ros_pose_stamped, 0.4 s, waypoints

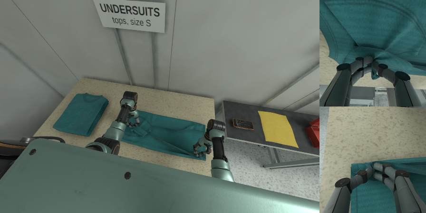R 302 -206 42, -49 13 -86, 4 99 13, 0, tips 0 -8 142, 12 10 145, -12 9 145. L 395 268 62, -40 0 -92, 0 -100 0, 0, tips 0 7 142, 12 -9 145, -12 -9 145. Base. Head 12 57. Camera 122 14 817, 53 11 -84, 20 -98 0
right_pose: {position: {x: 0.3021, y: -0.2056, z: 0.0415}, orientation: {x: -0.002, y: -0.965, z: -0.068, w: 0.252}}
right_gripper: {position: 0.0002}
right_thumb: {thumb_x: 0.0000, thumb_y: -0.0076, thumb_z: 0.1422}
right_index: {index_x: 0.0115, index_y: 0.0102, index_z: 0.1450}
right_middle: {middle_x: -0.0115, middle_y: 0.0092, middle_z: 0.1446}
left_pose: {position: {x: 0.3953, y: 0.2683, z: 0.0624}, orientation: {x: -0.979, y: 0.000, z: 0.204, w: 0.002}}
left_gripper: {position: 0.0000}
left_thumb: {thumb_x: 0.0000, thumb_y: 0.0073, thumb_z: 0.1423}
left_index: {index_x: 0.0115, index_y: -0.0088, index_z: 0.1449}
left_middle: {middle_x: -0.0115, middle_y: -0.0085, middle_z: 0.1446}
base: {forward: 0.0000, left: 0.0000, turn_left: 0.000}
head: {pan: 0.202, tilt: 1.001}

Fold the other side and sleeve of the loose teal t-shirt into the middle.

right_pose: {position: {x: 0.3062, y: -0.2067, z: 0.0359}, orientation: {x: 0.001, y: -0.957, z: -0.070, w: 0.281}}
right_gripper: {position: 0.0000}
right_thumb: {thumb_x: 0.0000, thumb_y: 0.0135, thumb_z: 0.1297}
right_index: {index_x: 0.0115, index_y: -0.0076, index_z: 0.1362}
right_middle: {middle_x: -0.0115, middle_y: -0.0083, middle_z: 0.1363}
left_pose: {position: {x: 0.4062, y: 0.2679, z: 0.0425}, orientation: {x: -0.965, y: 0.000, z: 0.263, w: 0.002}}
left_thumb: {thumb_x: 0.0000, thumb_y: -0.0132, thumb_z: 0.1306}
left_index: {index_x: 0.0115, index_y: 0.0083, index_z: 0.1359}
left_middle: {middle_x: -0.0115, middle_y: 0.0096, middle_z: 0.1355}
base: {forward: -0.0008, left: 0.0002, turn_left: 0.000}
